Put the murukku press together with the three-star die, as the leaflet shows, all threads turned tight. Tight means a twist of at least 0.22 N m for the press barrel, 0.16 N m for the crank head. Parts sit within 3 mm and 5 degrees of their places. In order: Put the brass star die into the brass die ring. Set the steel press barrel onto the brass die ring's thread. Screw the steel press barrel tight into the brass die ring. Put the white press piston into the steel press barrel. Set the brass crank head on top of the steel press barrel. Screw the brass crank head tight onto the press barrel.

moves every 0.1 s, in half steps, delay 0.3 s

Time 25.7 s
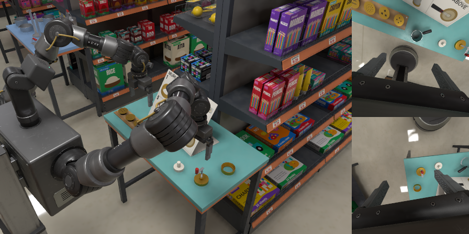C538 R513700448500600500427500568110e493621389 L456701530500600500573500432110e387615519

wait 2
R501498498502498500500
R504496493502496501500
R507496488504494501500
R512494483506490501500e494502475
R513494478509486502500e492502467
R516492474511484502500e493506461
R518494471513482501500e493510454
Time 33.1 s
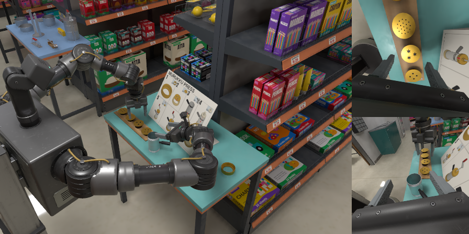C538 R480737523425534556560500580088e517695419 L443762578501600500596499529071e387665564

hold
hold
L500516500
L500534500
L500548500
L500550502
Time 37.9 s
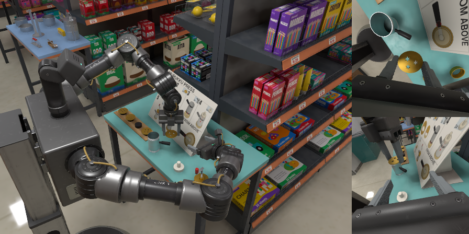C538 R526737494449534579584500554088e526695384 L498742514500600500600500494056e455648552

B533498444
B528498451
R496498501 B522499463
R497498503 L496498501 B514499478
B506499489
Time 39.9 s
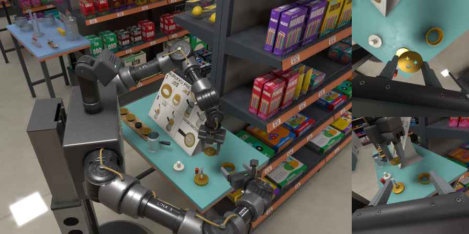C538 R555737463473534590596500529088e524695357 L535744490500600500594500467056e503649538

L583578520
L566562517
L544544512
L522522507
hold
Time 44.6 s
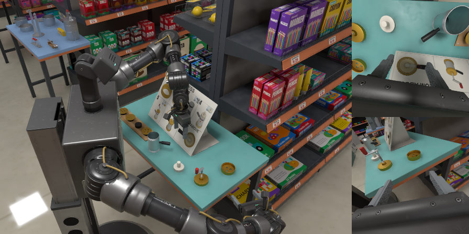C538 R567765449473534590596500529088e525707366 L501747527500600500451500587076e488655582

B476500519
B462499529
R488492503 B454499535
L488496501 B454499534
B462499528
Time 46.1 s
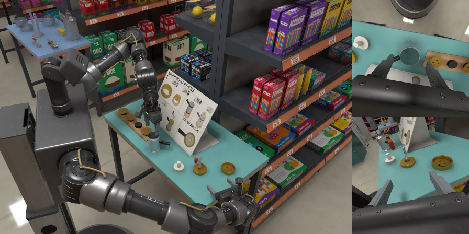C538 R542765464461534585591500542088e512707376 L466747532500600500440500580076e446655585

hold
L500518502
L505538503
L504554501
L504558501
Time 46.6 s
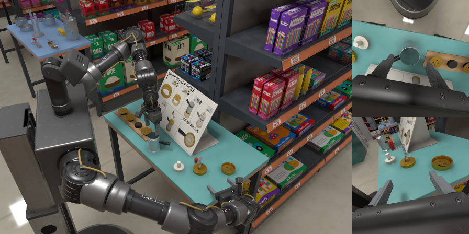C538 R542765464461534585591500542088e512707376 L466747532500600500440500580076e446656585

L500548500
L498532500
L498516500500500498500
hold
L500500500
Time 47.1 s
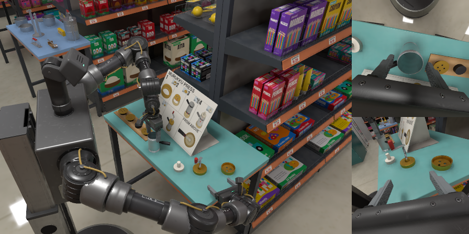C538 R542766465461534585591500542088e512707376 L467760533500600500440500580076e450666585

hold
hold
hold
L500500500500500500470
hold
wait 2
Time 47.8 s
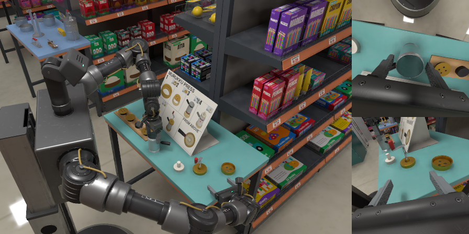C538 R542765464461534585591500542088e512707376 L467761533500600500440500580072e450667585

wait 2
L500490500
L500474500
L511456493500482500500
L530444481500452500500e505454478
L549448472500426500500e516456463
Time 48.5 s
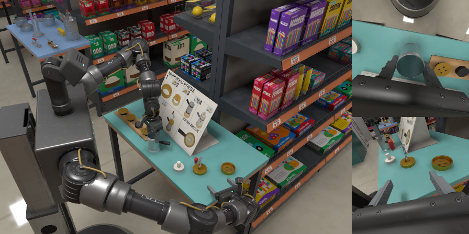C538 R542766464461534585591500542088e512707376 L467761533500600500440500580057e450667585

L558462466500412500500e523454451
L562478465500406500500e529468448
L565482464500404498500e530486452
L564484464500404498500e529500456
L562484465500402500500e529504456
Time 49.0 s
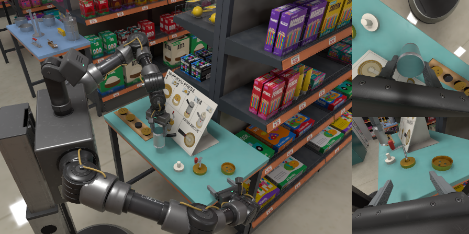C538 R542765464461534585591500542088e512707376 L478749527500600500406500535057e454654575

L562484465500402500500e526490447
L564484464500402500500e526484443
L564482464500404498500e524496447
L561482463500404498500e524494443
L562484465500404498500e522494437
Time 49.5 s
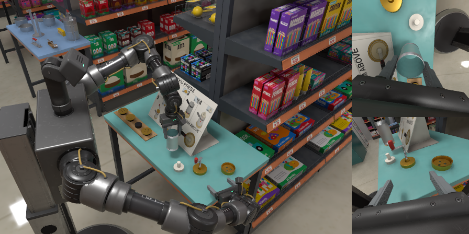C538 R542766465461534585591500542088e512707376 L495745518500600500414500449057e462653562

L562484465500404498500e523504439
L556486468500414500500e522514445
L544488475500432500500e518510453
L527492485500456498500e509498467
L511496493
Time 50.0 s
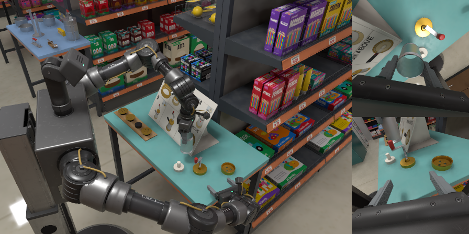C538 R542766464461534585591500542088e512707376 L510741509500600500477500403057e467653549

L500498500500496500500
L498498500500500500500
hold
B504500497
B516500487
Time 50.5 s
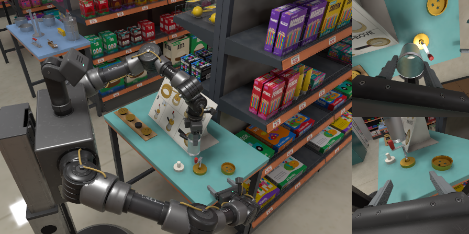C538 R542765464461534585591500542088e512707376 L516739506500600500511500401057e469654542

B531499473
R508506500 B542498461
R509508496 B546498459
L505502495 B541498465
B529499474
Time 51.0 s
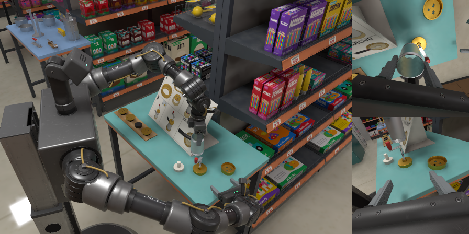C538 R548764462464534587592499539088e516707374 L523738504501600500508499400057e478654542

hold
R487490505 L485492506
hold
R492494500
hold
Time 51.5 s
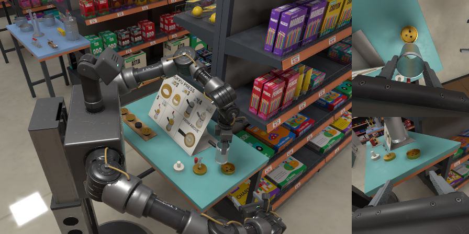C538 R567767448473534590596501529088e523707364 L548740493499600500497500400057e504653536

L512508499
hold
hold
hold
hold
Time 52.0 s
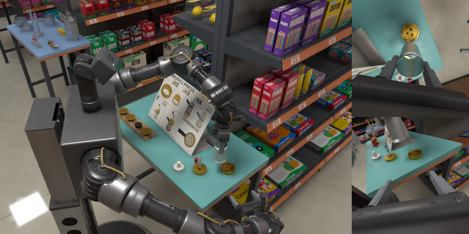C538 R566766449473534590596500529088e524707365 L546740493500600500497500400057e504654536

hold
L515512503500484500500
L526524506500466500500
L543538508500448500500
L554548510500434500500
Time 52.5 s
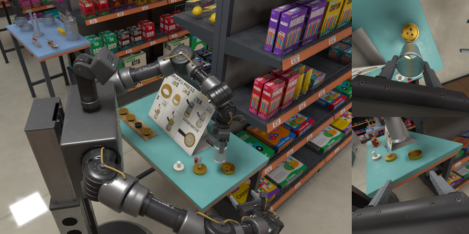C538 R566766449473534590596500529088e524707365 L546740494500600500499500400057e504655536

L549544509500440500500
L537534508502456500500
L519526504502476500500
L504522501
L498514500
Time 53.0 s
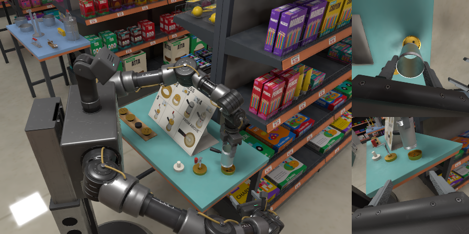C538 R566766449473534590596500529088e524707365 L558750496500600500545500411057e508667528

L498510500
hold
hold
hold
hold
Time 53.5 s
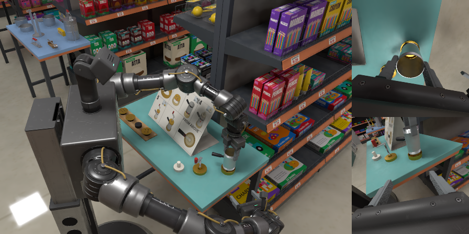C538 R565766449473534590596500529088e524707365 L559755496500600500551500414057e508671527

hold
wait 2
L501498504496500507500
L504502507491500514500
L505506505491500514500
L504508501494500510500
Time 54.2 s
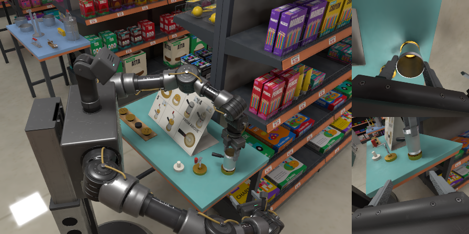C538 R565766449473534590596500529088e524707365 L559755496498600499551500414057e508671526

L504504501
L505502503
L500504502501500496500
L496506501504500493500
L493504497507500488500
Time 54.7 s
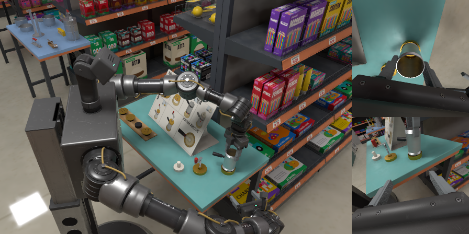C538 R565766449473534590596500529088e524707365 L561756497490599494551500414057e508675520

L491502496509500486500
L493498496504500489500
hold
L498498500500500500500
hold
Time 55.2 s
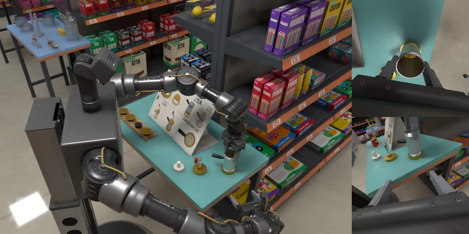C538 R565766449473534590596500529088e524707365 L559758497500600499551499414057e509673528

hold
hold
R501498522 L500504500
R503500549 L500510500500508500500
R504500579 L500510500500548500500
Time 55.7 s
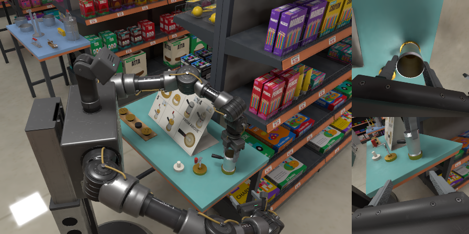C538 R565766449473534590596500529088e524707365 L559758497500600499551499414057e509673529

R506500595 L499504502500594500500
R504500587 L499504502500618500500
R504502563 L500504502500622500500
R503500532 L500504502501622498500e496470491
L500504502501622498500
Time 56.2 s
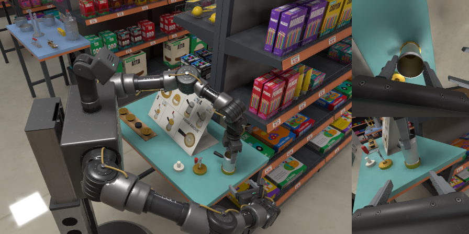C538 R566766468472534590596500529088e527709378 L559759496500600499497499400057e508671528

L499504502501620498500e498488500
L500504502500622500500e500504502
R500500502 L500504502500622500500e500504502
L500504502501622498500e500500500
L500504502501620498500e500500500
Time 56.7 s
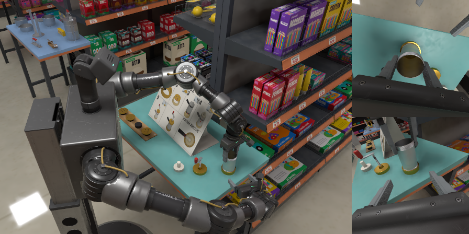C538 R567766472473534590596500529088e528710381 L559759496500600499409500458057e508666527

L500504502500620500500e500504502
L500504502500620500500e500504502
L500504502500622498500e500500502
L500504502500622498500e500500502
L500504502500622498500e501502504
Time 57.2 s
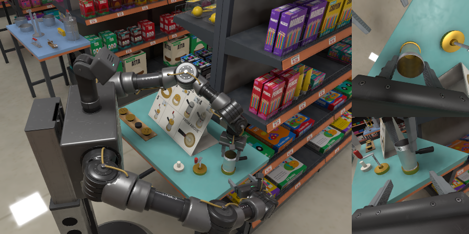C538 R567766472473534590596500529088e528710381 L559759496500600500416500554057e508666526

L500504502500620498500e501502504
L500504502500622498500e501500504
L500504502500620500500e501506504
L500504502500620500500e501506504
L500504502500620500500e499498504
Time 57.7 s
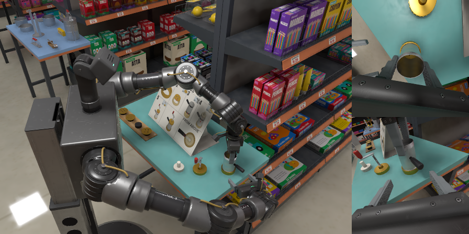C538 R567766472473534590596500529088e528710381 L559759496500600500511500599057e507666526

L500504502500620500500e499498504
L500504502500620500500e500500500
L500504502500620500500e499502506
L500504502500622500500e500502502
L500504502500622500500
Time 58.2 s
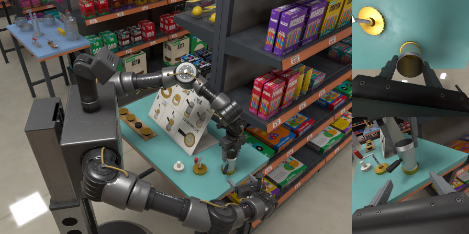C538 R566765472473534590596500529088e528710381 L559759496500600500594500535057e507666526

L500504502500622500500
L500502502500614500500
L500500502500572500500
L500498502500528500511
hold
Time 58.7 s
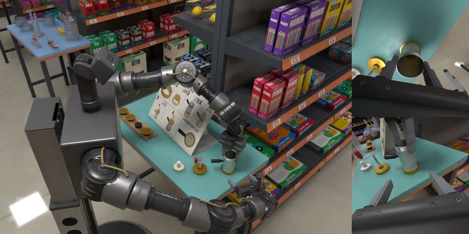C538 R566765472473534590596500529088e528710381 L559759496500600499573500432057e507664525

hold
hold
L500498498500492500500
L500500500500450500500
L500500500500406500500
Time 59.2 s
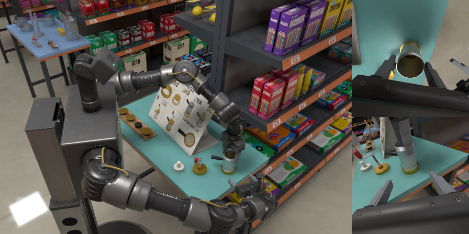C538 R567765472473534590596500529088e528710381 L559759497500600500557500418068e506661524

L500500500500384500500
L498500500500380500500
L498500500500380500500
L500500500500378500500
L500502500500378500500
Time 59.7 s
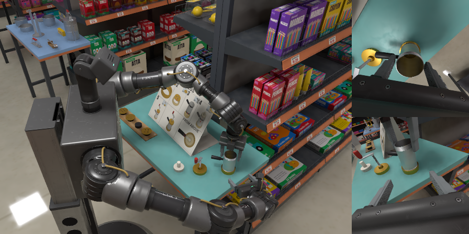C538 R567766472473534590596500529088e528710381 L559759497500600499598500482068e507666527

L500500500500378500500
L500500500500380500500e502514500
L498500500500380500500e500500500
L498500500500380500500e500496498
L500500500498378500500e500500500
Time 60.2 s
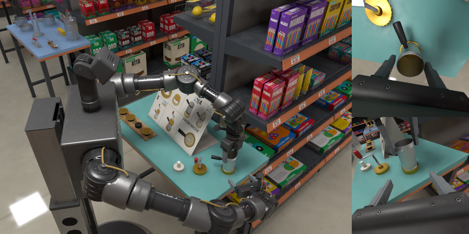C538 R567766472473534590596500529088e528710381 L559759497501600500559500581068e508672528

R500500500 L500500500498378500500e500500500
L500500500500380500500e500498498
L500498500500380500500e500500500
L500498500500380500500e500500500
L498500500500380502500e500502500
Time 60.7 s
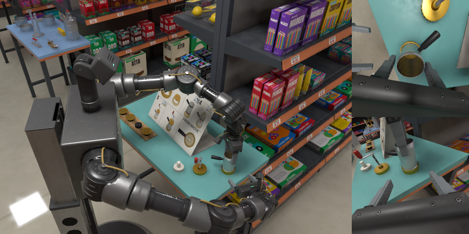C538 R567766472473534590596500529088e528710381 L559759497500600499464501593068e508672529

L500500500499380502500e500502500
L500500500498380500500e500500500
L500500500500378500500e500500500
L498500500500378500500e500498500
L498500500500378500500e500498500
